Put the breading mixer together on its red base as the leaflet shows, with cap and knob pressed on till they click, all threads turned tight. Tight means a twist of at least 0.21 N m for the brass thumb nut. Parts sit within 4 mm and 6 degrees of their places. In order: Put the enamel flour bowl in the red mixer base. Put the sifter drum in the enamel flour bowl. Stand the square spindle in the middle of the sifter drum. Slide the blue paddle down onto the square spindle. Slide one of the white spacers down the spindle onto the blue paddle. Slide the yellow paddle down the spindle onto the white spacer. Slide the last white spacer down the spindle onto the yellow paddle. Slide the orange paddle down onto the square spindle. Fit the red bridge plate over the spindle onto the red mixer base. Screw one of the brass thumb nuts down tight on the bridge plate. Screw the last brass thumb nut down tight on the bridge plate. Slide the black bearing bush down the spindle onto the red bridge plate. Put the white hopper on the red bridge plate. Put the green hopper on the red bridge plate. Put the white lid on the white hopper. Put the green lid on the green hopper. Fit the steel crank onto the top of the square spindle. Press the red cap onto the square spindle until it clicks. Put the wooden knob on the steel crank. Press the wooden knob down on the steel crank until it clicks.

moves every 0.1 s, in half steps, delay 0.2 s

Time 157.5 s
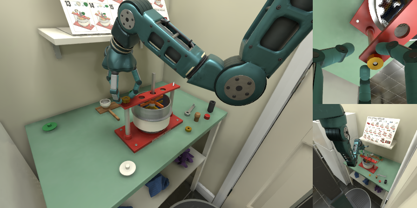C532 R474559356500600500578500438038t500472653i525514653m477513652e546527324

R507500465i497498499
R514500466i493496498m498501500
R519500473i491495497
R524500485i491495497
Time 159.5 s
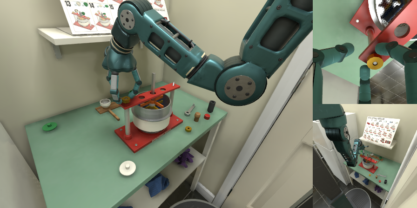C532 R474559355500600500578500438038t500472652i525514653m478513652e546527324

R507500465
R514502466i494496498
R519500473i491495497m499501500
R524500485i491495497
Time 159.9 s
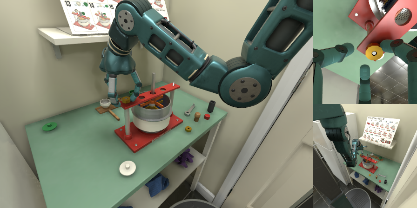C532 R476559350500600500578500438043t500472652i530517654m476514652e548527322

R528500497i494496498
R531500509i500500501
R527500519i502501501
R525502526
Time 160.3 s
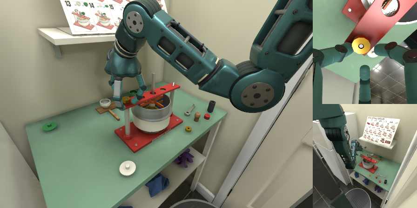C532 R481559349499600500579501438042t500466654i522513652m476514652e553528321

R521502530t500508498
R512502530t500509498
R500500528t500509498
R486500525t500503499
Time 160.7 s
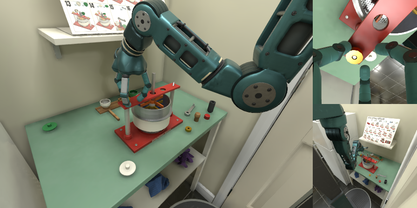C532 R484559355500600500578500438039t500473652i524514652m476514652e554528321

R476500518t500499500
R467500512t500497501
R465500507m505497499
R466500500m508495499
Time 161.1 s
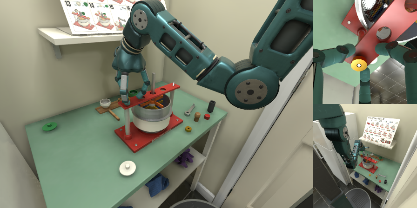C532 R480559357500600499579500438043t500473652i524514652m469518653e550528324

R472500491m509495498
R480500480m508496498
R492500472m502499500
R499498467m498501500
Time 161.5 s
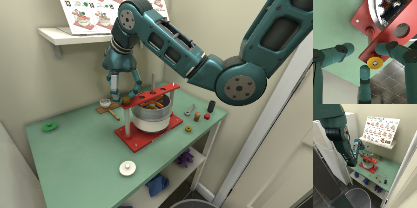C532 R474559356500600500578500438038t500472653i524514652m477513652e546527324

R507500465
R513502468
R519502473i491495498
R523500483i491495498
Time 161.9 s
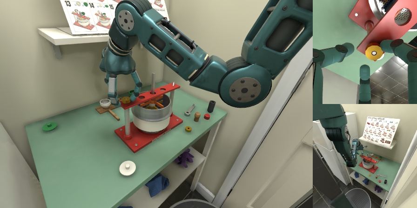C532 R476559350500600500578500438044t500472653i530517654m476514652e548527322

R528500497
R531500509i499500500
R517500520i502501501
R495502530
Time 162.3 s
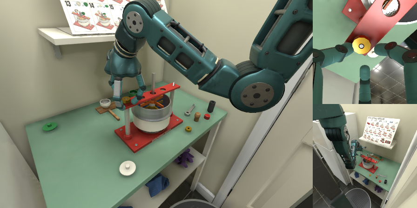C532 R480559348499600500579501438040t500468654i522513652m476514652e553528321

R486502528t500506498i502501500
Rt500504499
Rt500501500
hold
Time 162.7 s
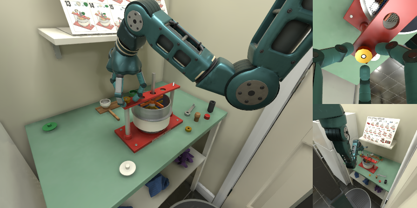C532 R479559353500600500578500438039t500472652i524514652m476514652e550528322

R500498500t500499500
R493500501
R482500504
R476502498
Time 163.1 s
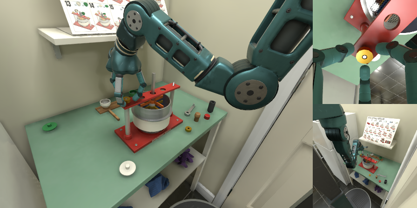C532 R479559353500600500578500438040t500472652i525514652m476514652e550528322

R477502486
R490500476
R506500472i495497499
R517502475i492495498
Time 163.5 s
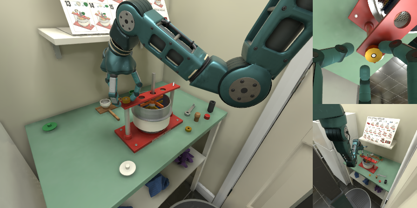C532 R475559352500600500578500438045t500472652i531518654m476514652e547527323

R523500483i491495498
R528500497
R531500509i499500500
R528500517i502501500
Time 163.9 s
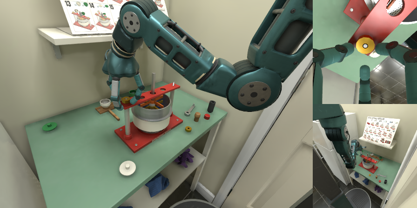C532 R480559348499600500579501438039t500470653i522513652m476514652e552528321

R527502524t500504499
R521504530t500508499i502501501
R512502530t500509498
R498500527t500509498
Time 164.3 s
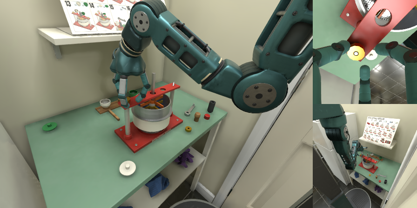C532 R483560353499600500579500438043t500467654i524514652m476514652e554529321

R484500524t500503499
R476500518t500499500
R469498514t500497501
R466500508m505497500
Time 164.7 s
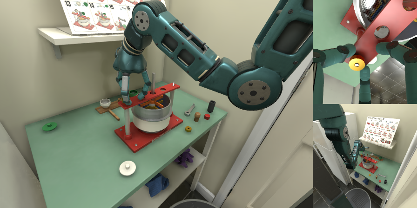C532 R482560357500600499579499438042t500474652i525514653m471517653e551528323

R466500500t500499500m508495499
R473500490m509495499
R480500480m507496498
R490500473m501499499
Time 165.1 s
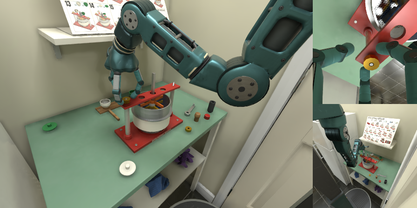C532 R475560357500600500578500438040t500472652i525514653m475514653e546527324

R499500467m499501500
R506500466i497498499
R513500468i493496498
R520500475i490494497m499501500
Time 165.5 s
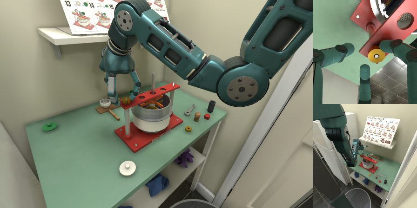C532 R475559352500600500578500438044t500472652i532518654m477513652e547527323

R526500483i490494497
R528500497
R528500509i501500500
R527502519
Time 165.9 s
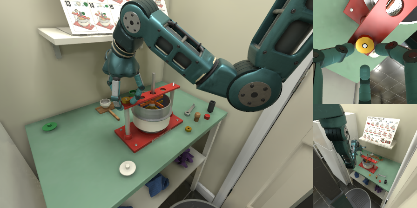C532 R479559348500600500578500438037t500472652i522512651m476514652e552528321

R527502524i503502501
R522502529t500507498
R512502530t500509498
R500500528t500509498
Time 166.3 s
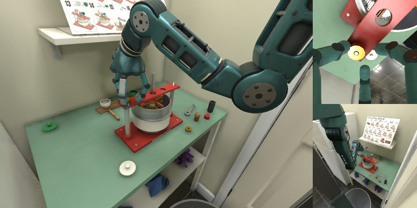C532 R483560353500600500579500438042t500469653i524514652m476514652e554529321

R486500525t500503499
R474500520t500499500
R469500514t500497501
R465500507m505497499
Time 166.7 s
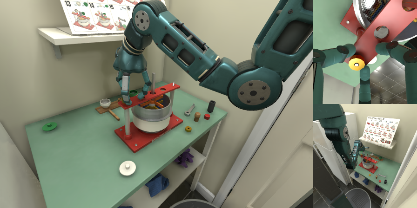C532 R482560357500600499579499438042t500474652i524514652m471517653e551528323

R466502500m508495498
R472500491m509495498
R480498480m507496498
R490498470m502499500
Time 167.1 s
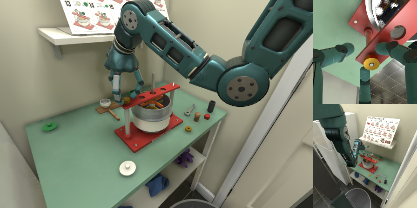C532 R475560357500600500578500438040t500472653i524514652m475514652e546527324

R499500467m499501500
R507502465
R514502466i493496499
R520500472i490494498
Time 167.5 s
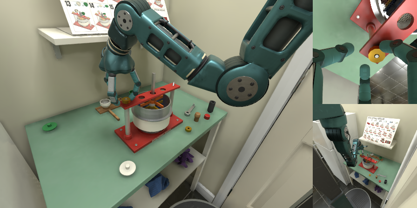C532 R475559352500600500578500438045t500472653i532518654m477514652e547527323

R526500483i490494498
R528500497i494496498
R530500510i500500499
R527500519i503501500
